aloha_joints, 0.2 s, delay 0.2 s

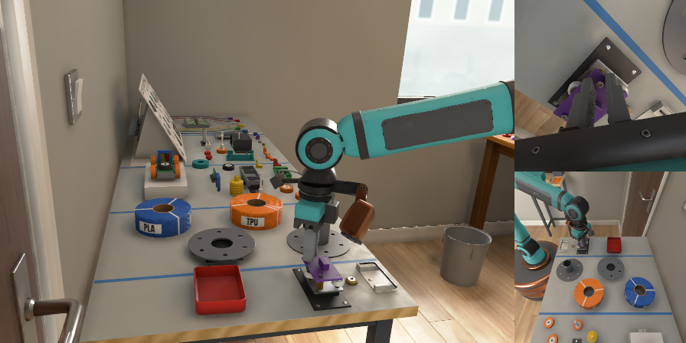R joints 15 -1 107 0 74 -167, 618 -151 60, 0 0 -100, -46 -89 0, 14. Base. Camera 818 615 494, -11 -94 -32, -99 10 4
[0.264, -0.016, 1.870, 0.000, 1.286, -2.923, 0.13, 0.000, 0.000, 0.000]

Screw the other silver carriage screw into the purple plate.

[0.264, -0.015, 1.867, 0.001, 1.290, -2.514, 0.00, 0.000, 0.000, 0.000]
